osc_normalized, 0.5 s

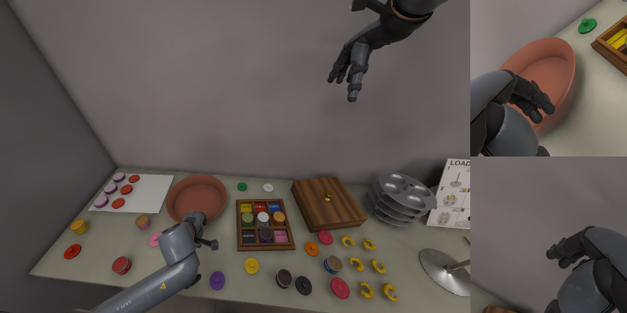R 577 -187 578, 0 0 -100, 100 0 0, 96, tips 17 -13 122, 29 106 123, 6 107 125, -18 107 121. L 381 174 105, 0 -1 -100, -98 -17 0, 61, tips 17 -8 124, 27 -86 125, 6 -86 124, -13 -40 66. Base. Camera 133 12 724, 73 10 -67, 14 -99 0

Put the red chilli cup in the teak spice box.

[0.000, 0.000, 0.000, 0.000, 0.000, 0.000, -1.00, 0.000, 0.000, 0.000, 0.000, 0.000, 0.000, 0.000, 0.000, 0.000, 0.000, 0.000, 0.000, -0.312, 0.693, 0.003, 0.006, -0.005, 0.562, -0.29, 0.000, 0.000, 0.000, 0.000, 0.000, 0.000, 0.000, 0.000, 0.000, 0.000, 0.000, 0.000, 0.000, 0.000, 0.000]
